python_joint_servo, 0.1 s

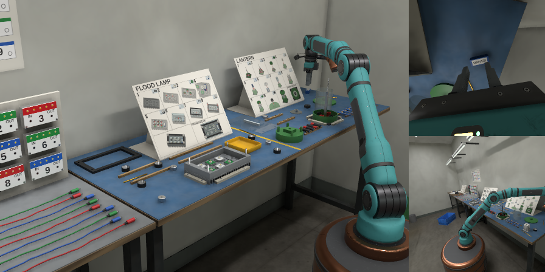R joints 41 39 54 0 87 120, 783 -634 63, 0 0 -100, 32 -95 0, 36. Base. Camera -501 1696 730, 62 -70 -36, -75 -66 1
arm.servo_j([0.720, 0.674, 0.948, 0.002, 1.512, 2.098])
arm.gripper.move(0.036)
base.move(0.000, 0.000, 0.000)

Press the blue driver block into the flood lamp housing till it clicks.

arm.servo_j([0.721, 0.680, 0.949, 0.002, 1.507, 2.096])
arm.gripper.move(0.062)
